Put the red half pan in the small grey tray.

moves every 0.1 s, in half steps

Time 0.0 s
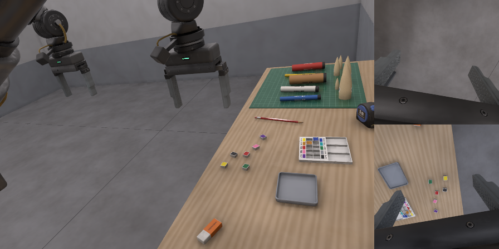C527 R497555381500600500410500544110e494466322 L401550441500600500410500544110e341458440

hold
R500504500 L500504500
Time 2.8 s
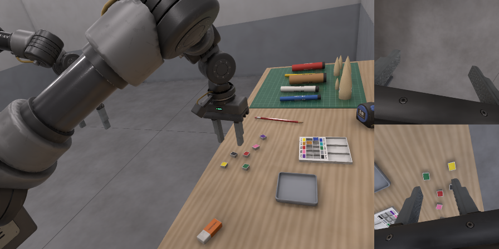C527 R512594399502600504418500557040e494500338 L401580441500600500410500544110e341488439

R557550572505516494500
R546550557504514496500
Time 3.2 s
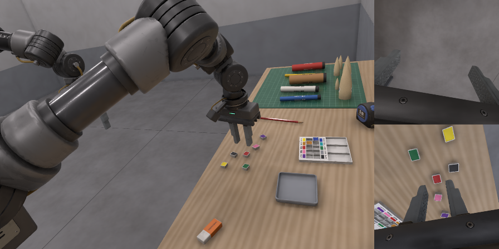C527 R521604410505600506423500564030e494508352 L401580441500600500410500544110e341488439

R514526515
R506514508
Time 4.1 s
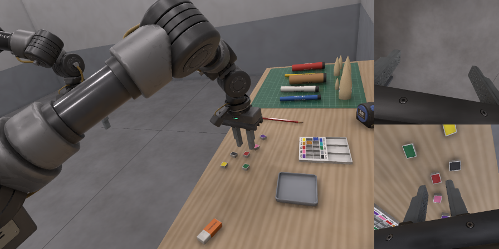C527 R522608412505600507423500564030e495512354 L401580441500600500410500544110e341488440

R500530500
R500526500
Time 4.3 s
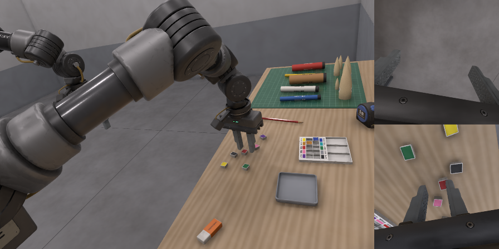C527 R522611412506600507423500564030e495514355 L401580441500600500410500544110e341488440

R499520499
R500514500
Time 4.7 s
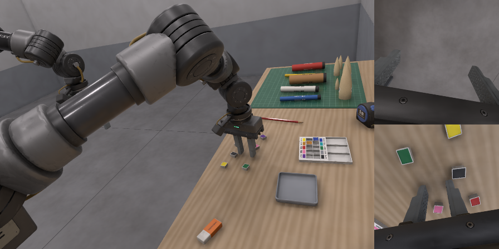C527 R522615412506600507423500564030e496516355 L401580441500600500410500544110e341488440

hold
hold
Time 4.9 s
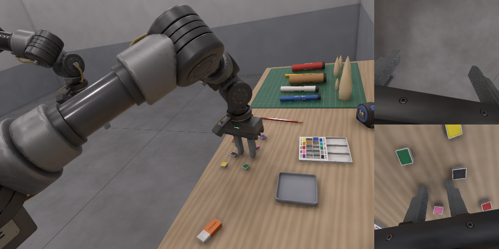C527 R522615412505600507423500564030e496516355 L401580441500600500410500544110e341488440

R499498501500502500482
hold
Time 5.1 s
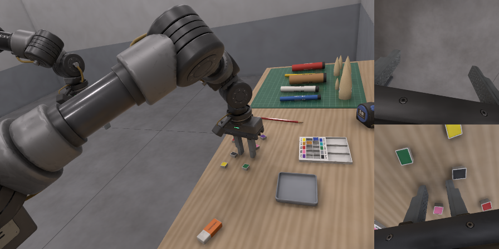C527 R522615412506600507424500565026e496516355 L401580441500600500410500544110e341488439

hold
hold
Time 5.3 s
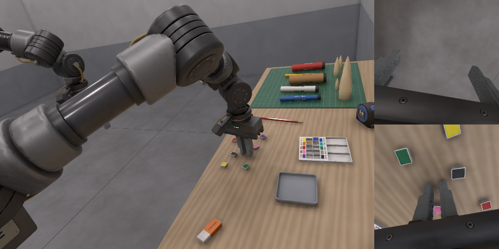C527 R522615412506600507424500565012e496516355 L401580441500600500410500544110e341488440

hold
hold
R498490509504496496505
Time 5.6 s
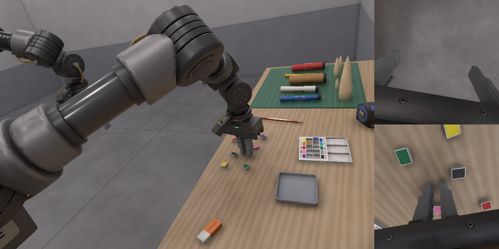C527 R522615412506600507424500565012e496516355 L401580441500600500410500544110e341488440

R497480521511490491514
R492468539519486488500
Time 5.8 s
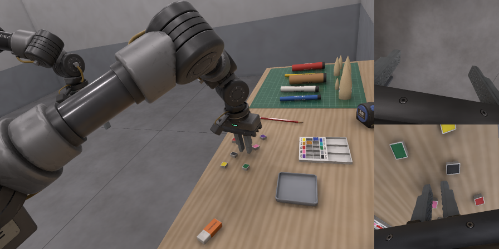C527 R522612415509599512421500561023e496515354 L401580441500600500410500544110e341488440

R489462552525484484515
R486460567526482483500
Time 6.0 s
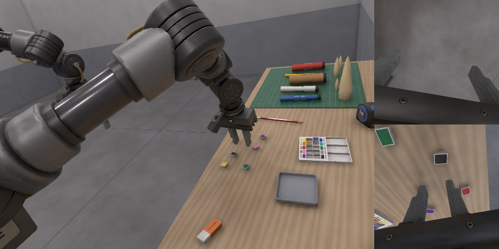C527 R520608421514597522417499556030e496513352 L401580441500600500410500544110e341488440

R483466573526480483500
R486478567522484485500
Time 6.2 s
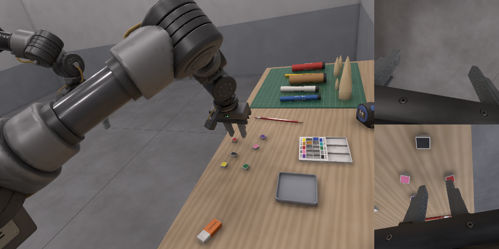C527 R519605429518593532414500550030e495512352 L401580441500600500410500544110e341488440

R488490556515488489500
R491502537508494494500
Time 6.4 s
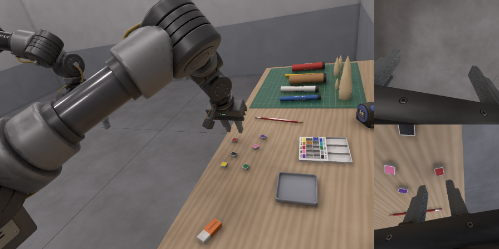C527 R517604434520591536412500547030e495512353 L401580441500600500410500544110e341488440

R494506522504498498500
R496506510
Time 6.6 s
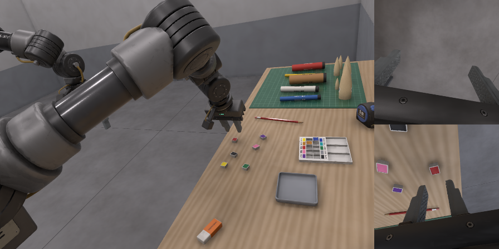C527 R517605436520591537412500547030e495513355 L401580441500600500410500544110e341488440

hold
hold
hold
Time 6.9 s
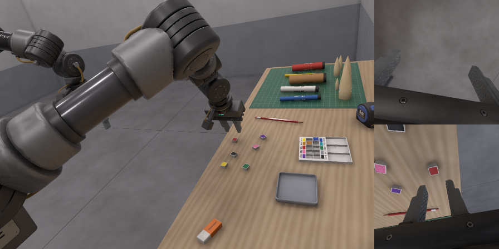C527 R517605436520591537412500547030e495513355 L401580441500600500410500544110e341488439

R500508497
R500516497
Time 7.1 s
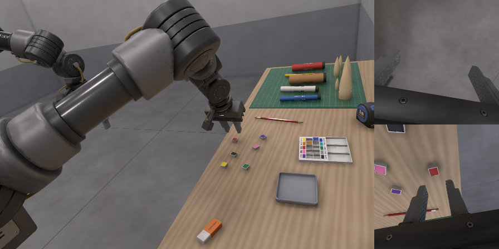C527 R517606436520591537412500547030e495513355 L401580441500600500410500544110e341488439

R500526497
R501530499
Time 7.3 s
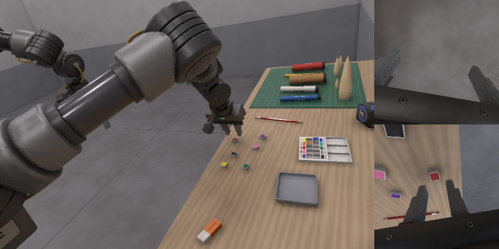C527 R517609436520591537412500547030e495515356 L401580441500600500410500544110e341488440

R500528500
R500522500
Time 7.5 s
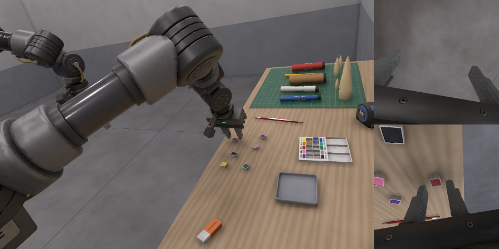C527 R517612436520591537412500547030e495517356 L401580441500600500410500544110e341488440

R499514499
R499510499
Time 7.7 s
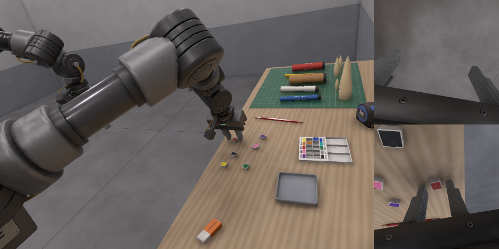C527 R517614435520591537412500547030e496518357 L401580441500600500410500544110e341488440

hold
hold
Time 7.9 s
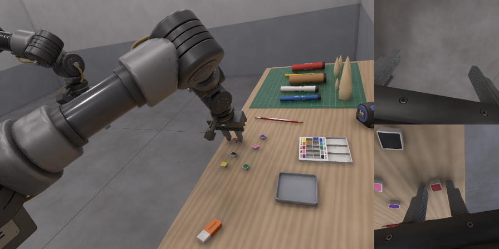C527 R517614435520591537412500547030e496518357 L401580441500600500410500544110e341488440

R500500500500500500482
hold
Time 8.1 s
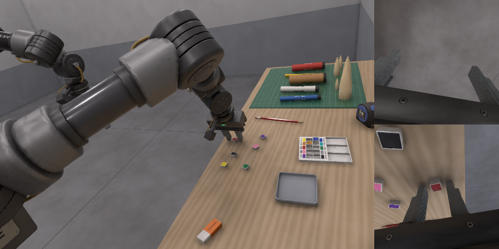C527 R517614435520591537412500547029e496518357 L401580441500600500410500544110e341488440

hold
hold
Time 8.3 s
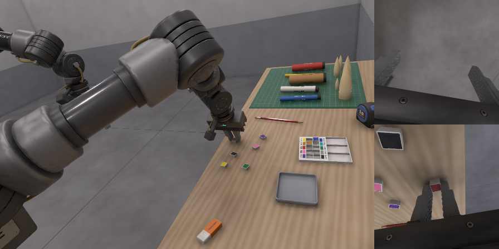C527 R517614435520591537412500547015e496518357 L401580441500600500410500544110e341488440

hold
hold
R500486500500500500496
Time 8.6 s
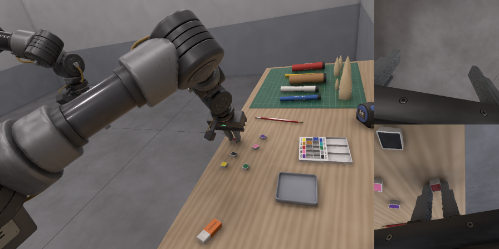C527 R517614435520591537412500547015e496518357 L401580441500600500410500544110e341488440

R500472497
R506460481
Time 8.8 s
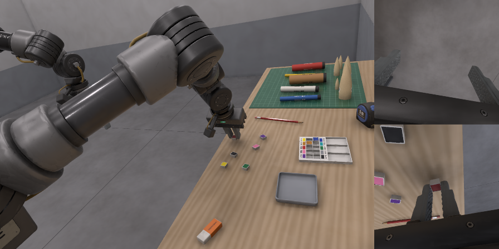C527 R517611435520591537412500547015e495516356 L401580441500600500410500544110e341488440

R516458458
R527462433
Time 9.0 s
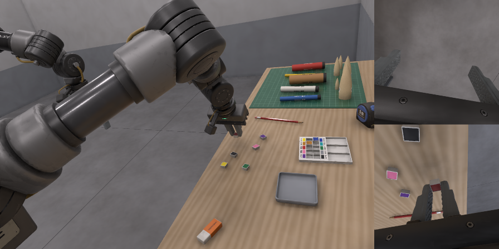C527 R519606430520591537412500547015e496514351 L401580441500600500410500544110e341488440

R536472414
R539480401
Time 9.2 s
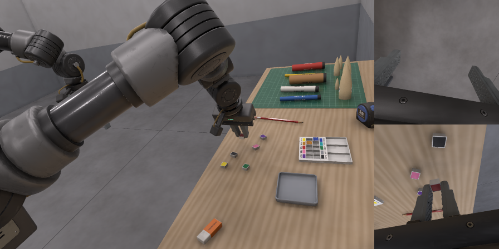C527 R523603420520590538412500547015e499512342 L401580441500600500410500544110e341488440

R541486397
R542492395
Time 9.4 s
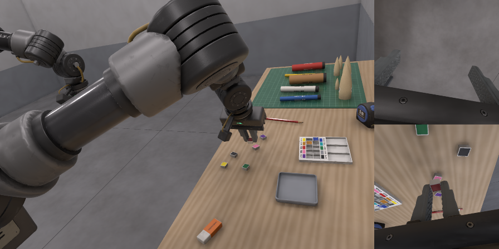C527 R528602409520590538412500547015e501512331 L401580441500600500410500544110e341488440

R542496398
R542502395
